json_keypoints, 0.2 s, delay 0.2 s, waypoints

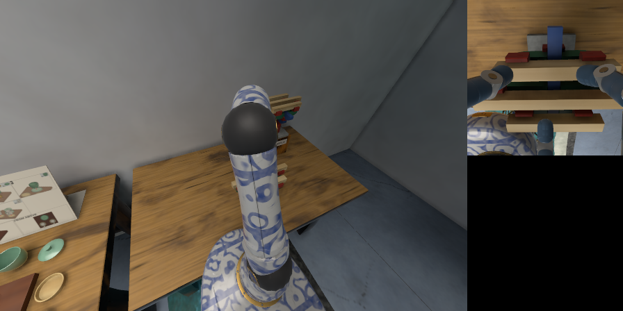R 457 -169 308, -4 0 -100, -53 -85 2, 69, tips 0 -42 147, 37 21 147, -37 22 147. Base. Head -24 45. Camera 14 118 803, 65 -29 -70, -41 -91 0
{"arm": {"points": [461.4, -169.4, 427.7, 480.4, -131.0, 307.1, 433.5, -206.9, 308.5], "thumb": [0.0, -42.5, 146.8], "index": [36.5, 20.5, 146.8], "middle": [-37.5, 22.0, 147.0]}, "base": [0.0, 0.0, 0.000], "head": [-0.422, 0.782]}

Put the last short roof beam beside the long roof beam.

{"arm": {"points": [495.4, -107.8, 487.7, 517.0, -63.7, 366.9, 463.3, -150.5, 368.7], "thumb": [0.0, -49.3, 146.7], "index": [41.5, 23.6, 146.7], "middle": [-42.3, 24.8, 147.0]}, "base": [0.1, 0.3, 0.000]}
